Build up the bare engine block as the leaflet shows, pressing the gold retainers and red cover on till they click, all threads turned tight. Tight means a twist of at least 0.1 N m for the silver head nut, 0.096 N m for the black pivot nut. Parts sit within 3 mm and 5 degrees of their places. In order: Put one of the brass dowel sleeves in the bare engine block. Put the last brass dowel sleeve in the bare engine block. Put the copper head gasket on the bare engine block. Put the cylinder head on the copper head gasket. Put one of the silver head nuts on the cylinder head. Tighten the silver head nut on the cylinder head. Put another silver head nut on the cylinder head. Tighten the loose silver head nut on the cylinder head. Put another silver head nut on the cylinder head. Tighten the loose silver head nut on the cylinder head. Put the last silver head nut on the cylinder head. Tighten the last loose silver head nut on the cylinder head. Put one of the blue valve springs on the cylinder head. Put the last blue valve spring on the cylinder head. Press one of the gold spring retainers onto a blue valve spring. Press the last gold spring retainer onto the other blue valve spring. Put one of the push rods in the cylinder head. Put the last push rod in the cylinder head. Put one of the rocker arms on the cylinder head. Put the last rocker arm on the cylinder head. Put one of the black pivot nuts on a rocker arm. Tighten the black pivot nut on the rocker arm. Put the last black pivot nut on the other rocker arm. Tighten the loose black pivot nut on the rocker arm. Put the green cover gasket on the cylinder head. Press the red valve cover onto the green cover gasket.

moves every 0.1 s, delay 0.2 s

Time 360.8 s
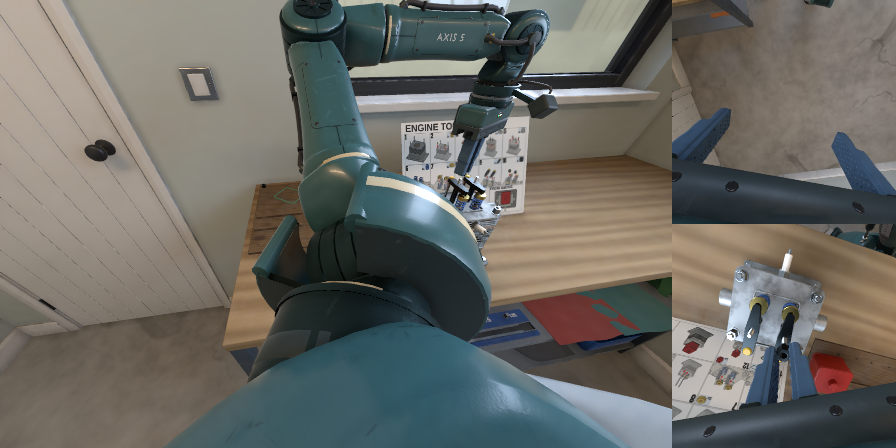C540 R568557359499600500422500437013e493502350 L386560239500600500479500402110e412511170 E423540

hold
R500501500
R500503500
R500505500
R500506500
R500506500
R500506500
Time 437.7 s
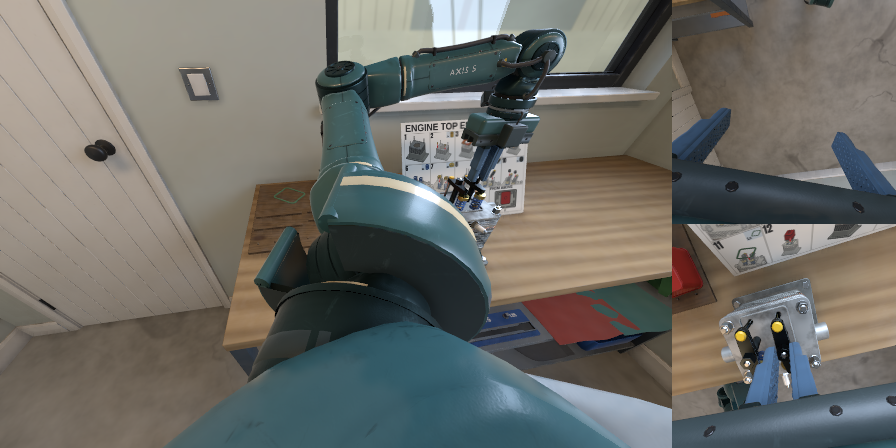C540 R578562360499600501600501493013e504521360 L386560240500600500479500402110e412511170 E423540

R500500500500513500500
R500500499500504500500
hold
R500500500
R500500500500500500500
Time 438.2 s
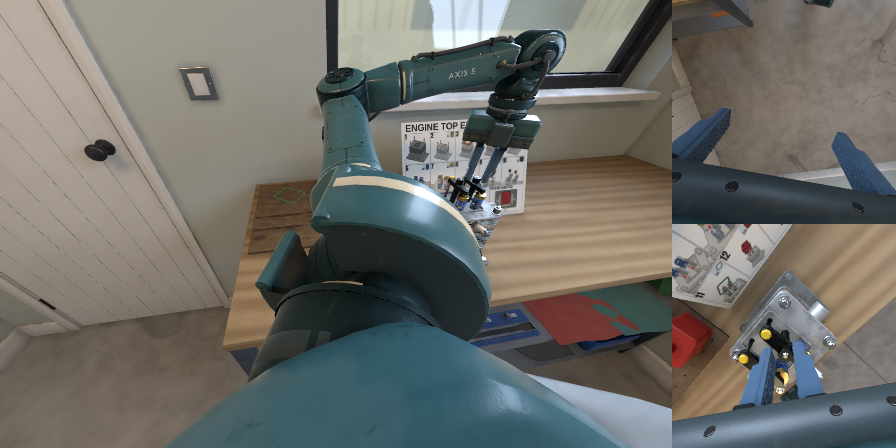C540 R578562360499600501590501456020e504523360 L386560240500600500479500402110e412511170 E423540

hold
R500500500
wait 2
R500500500500478500500
R500500500500456500500
R500500500500449500500
R501499500500449499500e498490497
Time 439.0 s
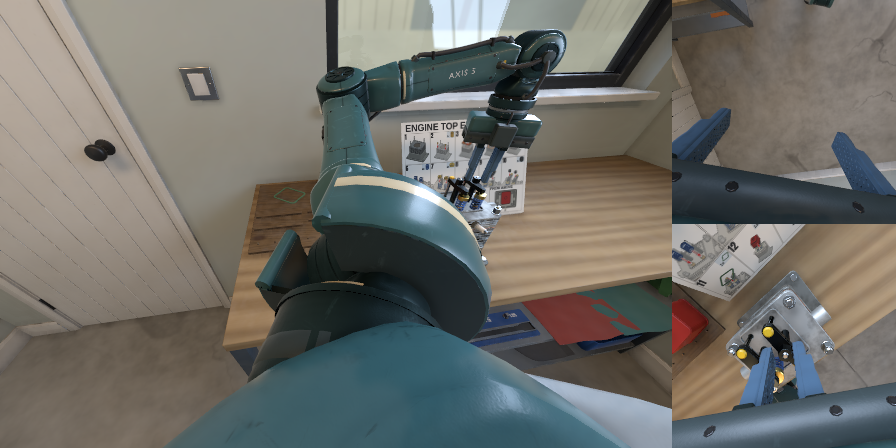C540 R578562360499600501599501487020e504522360 L386560240500600500479500402110e412511170 E423540

R501499500500449500500
R500500500500448500500
R500500500500449500500
R500500500500449500500
R500500500500448499500
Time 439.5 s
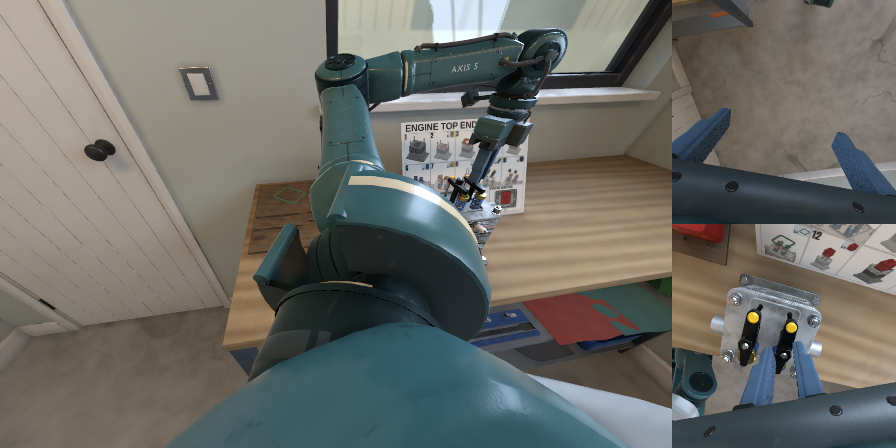C540 R578562360499600501559500581020e504517359 L386560239500600500479500402110e412511170 E423540

R500500500500448499500
R500500500500448500500
R500500499500448500500
R500500500500449500500
R500500500500449500500
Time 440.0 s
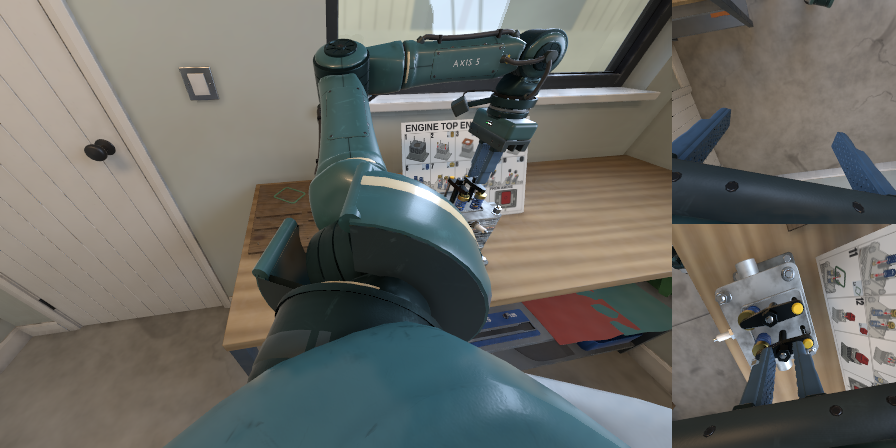C540 R578562360499600502465498594020e503512357 L386560239500600500479500402110e412511170 E423540

R501500500500448499500e500486494
R501500500500452499500
R500500499500471500500
R500500500500489500500
hold
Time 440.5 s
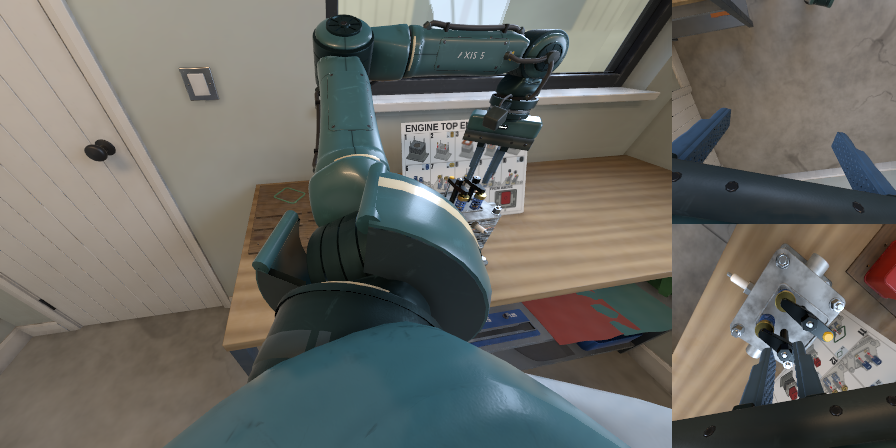C540 R578562360499600502411498546020e503506354 L386560240500600500479500402110e412511170 E423540

R500500500499500500480
hold
R500500500500501500500
hold
R500500500500504500500
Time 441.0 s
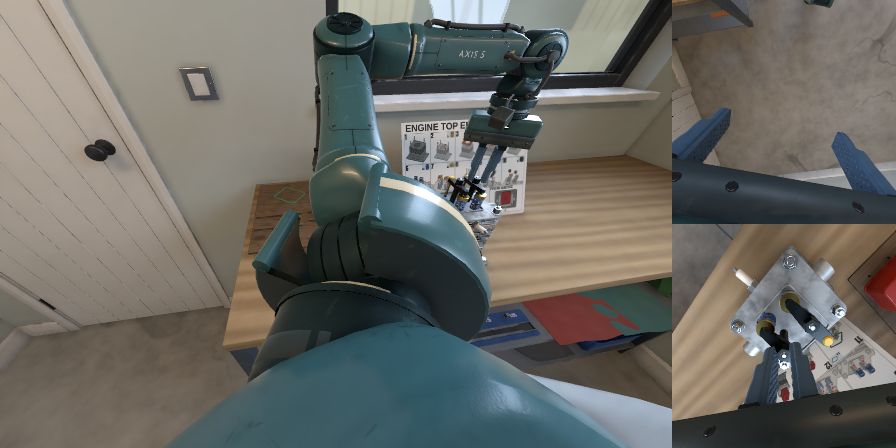C540 R578562360499600501410498544013e503507354 L386560239500600500479500402110e412511170 E423540

R500500500500522500500
R500500500500541500500
R500500500500550500500
R500500500500551500500e500509504
R500500500500552500500
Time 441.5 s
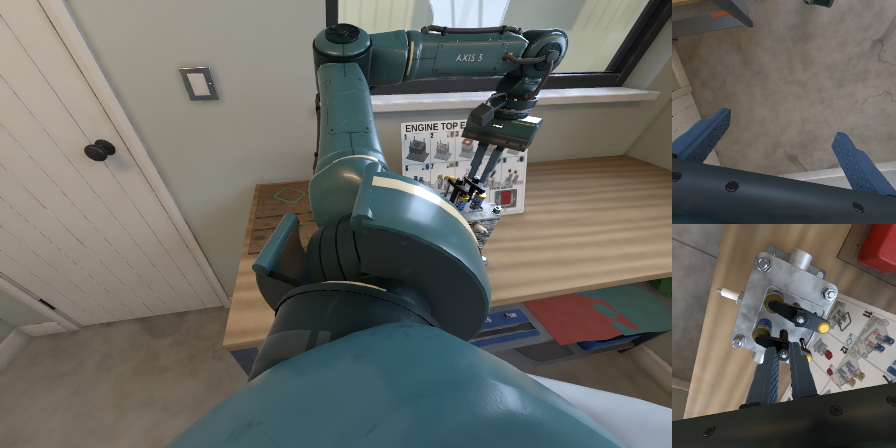C540 R578562360499600501453499588013e503511356 L386560239500600500479500402110e412511170 E423540

R500500500500552500500
R499500500500552500500
R499500500500552500500
R499500500500552501500
R499500501501552501500e501506502
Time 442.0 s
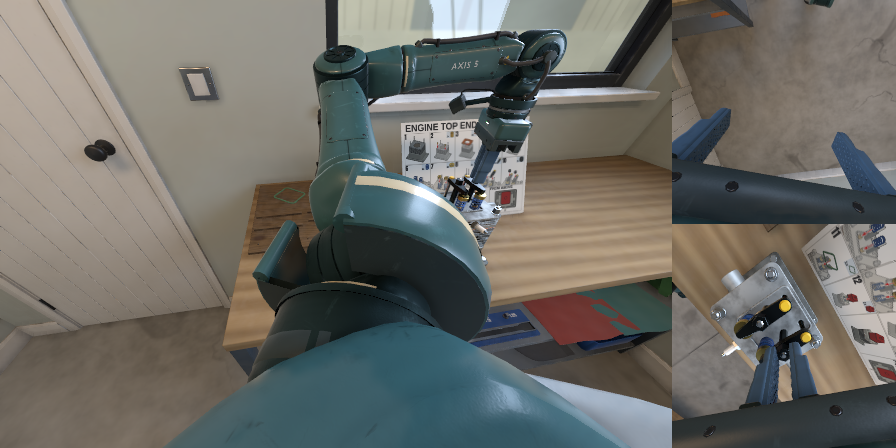C540 R578562360499600501539499592013e503517358 L386560239500600500479500402110e412511170 E423540

R499501501500551500500
R499501501500552500500
R499501501500552500500
R499501501501550500500
R499501501501541500500
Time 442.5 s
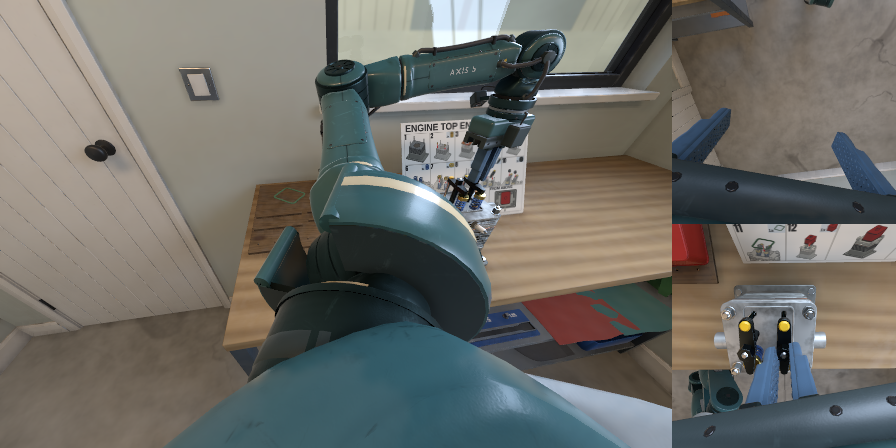C540 R578562360500600501600500508013e504521360 L386560240500600500479500402110e412511170 E423540

R499501501500530501500
R499501501500522501500e500500500
R499501501500515500500
R499501501500508500500
hold
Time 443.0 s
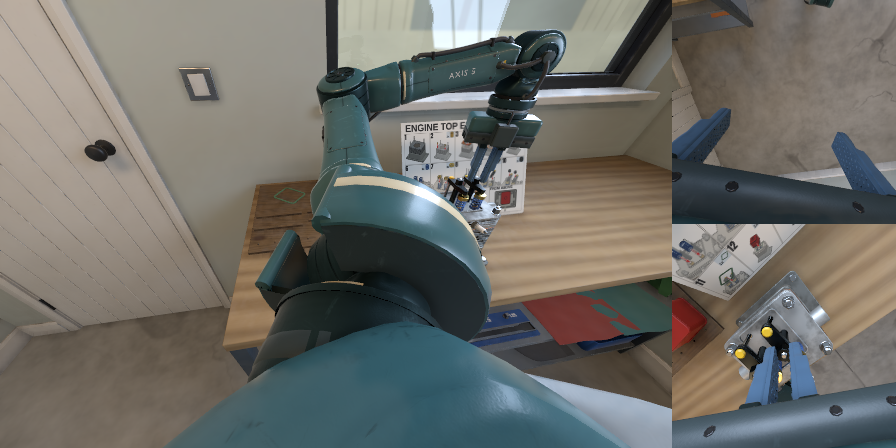C540 R578562360500600501594501465013e504522360 L386560240500600500479500402110e412511170 E423540

hold
R500500500500500500500
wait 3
R500500500500500500510
R500500500500500500508
hold
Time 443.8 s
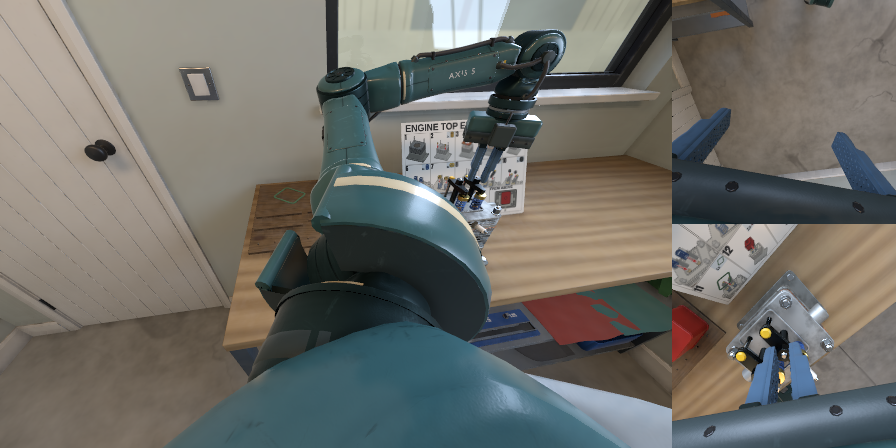C540 R578562360500600501593501462014e504522360 L386560240500600500479500402110e412511170 E423540

hold
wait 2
R498490501e499493498
R496481502501499501540e498486496
R489481505501493501540e491481494
R481486510500486500540e480478491
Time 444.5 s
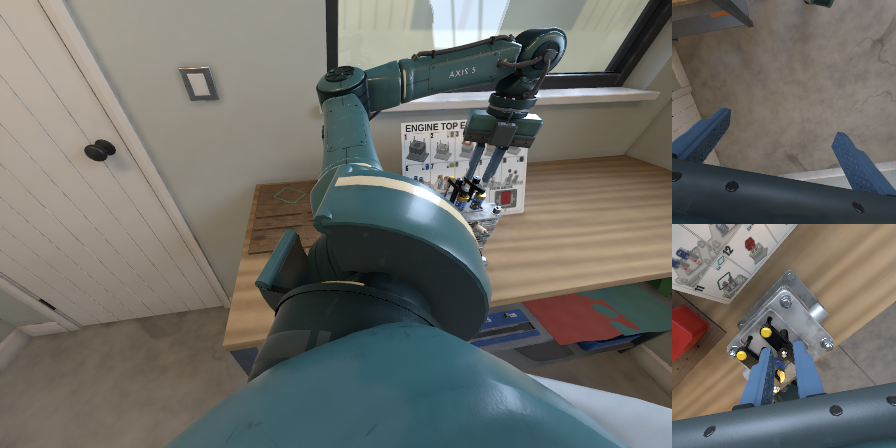C540 R578559360499600501593501463021e504519359 L386560239500600500479500402110e412511170 E423540

R471497516500478499540e469482489
R463507520500472499540e463488488
R459512522500469500540e461491487
R458513523500469500540
R457514523500470500538
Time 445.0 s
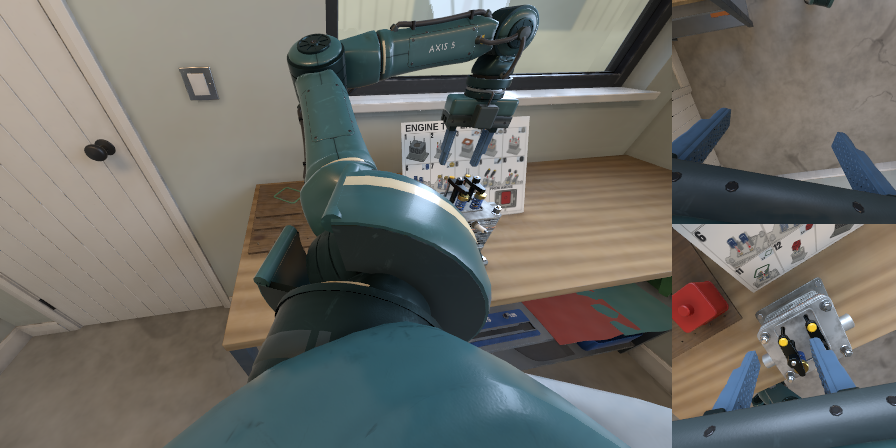C540 R561558369499600501600501505069e488511353 L386560240500600500479500402110e412511170 E423540

R457516523500469500500
R457518523500469500500
R458519523500470500500
R458520523500470500500
R457521523500469500500
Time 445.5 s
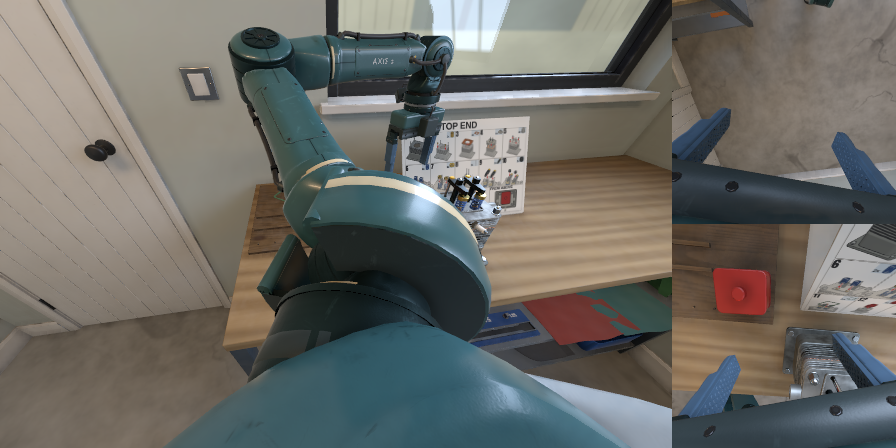C540 R539566381499600501584500555107e471511346 L386560240500600500479500402110e412511170 E423540

R458521523501470500500
R458520523501470500500
R458519522500470500500
R458519522500470500500
R458519523500469501500
